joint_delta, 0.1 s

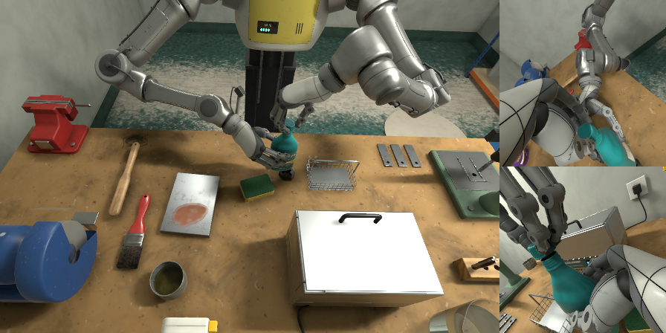R joints 37 54 -67 125 11 -23 119, 521 -2 138, -15 87 -47, 99 17 0, 41, tips 14 22 134, 24 79 135, 6 80 135, -11 77 131. L joints 59 33 -33 99 -94 88 155, 522 2 246, 0 0 -100, 0 100 0, 20, tips 15 -30 134, 26 -67 136, 5 -67 136, -11 -60 131. Torso joints 792. Camera 1007 -113 721, -58 2 -81, -1 100 3

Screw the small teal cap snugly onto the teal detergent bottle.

R500501500501500500500485t499544483i498474492m500485496r499492498 L495499498503497497499485t502459481i496532483m501515493
